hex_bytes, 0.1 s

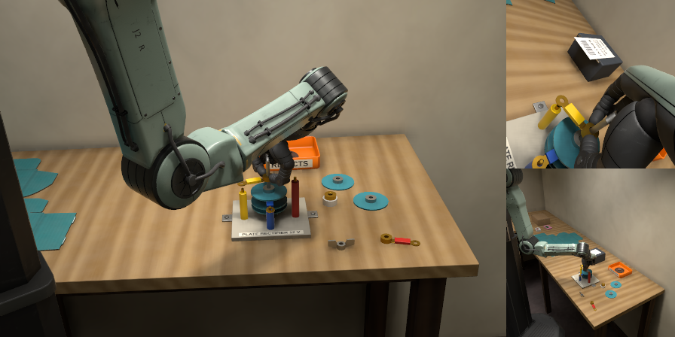R 6 588 1059, -4 100 3, -59 -5 81, 6, tips 23 38 128, 24 72 130, 8 54 75, -13 52 67. Base. Camera 1528, -2 47 88, 100 5 0

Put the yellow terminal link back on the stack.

801800807800800800FFF800800800800800800800800800800800800800800800
